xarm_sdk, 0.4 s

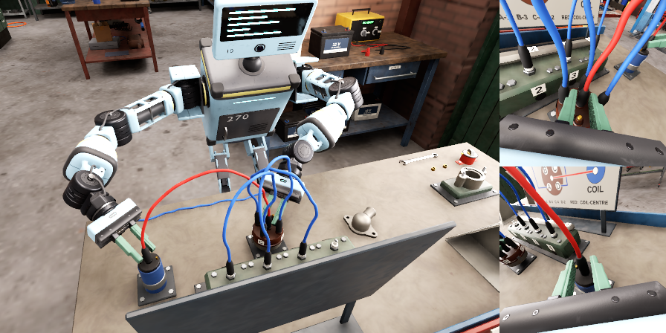R 745 -447 132, 70 55 -45, 61 -79 0, 26. L 707 -128 102, 62 -62 -48, -70 -71 0, 21. Camera 1239 -351 717, -76 24 -61, 30 96 0
right.set_servo_cartesian([744.6, -447.1, 131.7, -179.5, -63.3, 37.3])
right.set_gripper_position(204)
left.set_servo_cartesian([706.7, -127.8, 101.8, -179.9, -61.5, -44.9])
left.set_gripper_position(165)

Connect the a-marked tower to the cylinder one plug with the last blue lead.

right.set_servo_cartesian([738.5, -453.1, 134.1, -179.8, -63.5, 37.4])
left.set_servo_cartesian([700.6, -121.8, 104.4, -179.9, -61.5, -44.9])
